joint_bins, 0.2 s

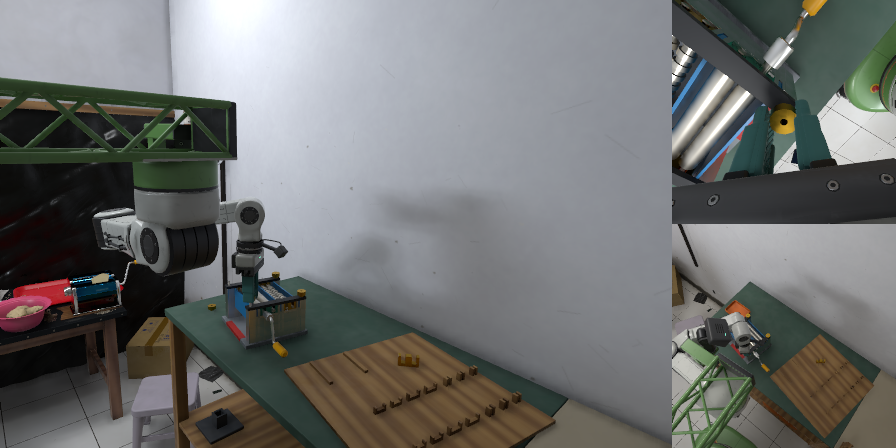R joints -93 82 86 131 -87 -99 -165, 589 152 148, 0 0 -100, -79 -62 1, 23. Torso joints 353. Base. Camera -2 -701 569, 72 67 -21, 69 -73 4

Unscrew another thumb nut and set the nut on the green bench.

124 142 127 119 118 136 168 0 128 128 128 128
